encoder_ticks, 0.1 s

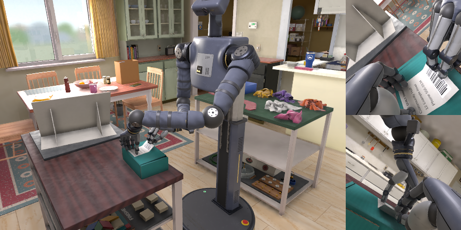R joints -3 9 -55 100 -83 -58 87, 460 3 924, 76 -3 -65, 64 -3 76, 0, tips 14 38 124, 22 49 125, 7 50 125, -10 43 56, -22 42 51. L joints 49 13 -55 67 75 -71 -58, 549 -5 907, 0 0 -100, 5 100 0, 40, tips 15 -19 125, 21 -74 125, 4 -75 126, -12 -75 122, -27 -77 109. Torso joints 811. Base. Camera 988 990 1468, -52 -78 -34, -83 56 -2
2019,2145,1423,3185,1109,1388,3033,0,14,38,124,22,49,125,7,50,125,-10,43,56,-22,42,51,2604,2200,1426,2808,2903,1243,1386,40,15,-19,125,21,-74,125,4,-75,126,-12,-75,122,-27,-77,109,811,0,0,2048

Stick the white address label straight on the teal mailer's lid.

2018,2144,1419,3168,1098,1387,3052,0,15,48,121,21,45,123,6,46,123,-11,43,56,-21,41,52,2599,2196,1424,2794,2899,1251,1376,41,15,-19,125,21,-74,126,4,-75,126,-12,-75,122,-27,-77,109,810,0,0,2048
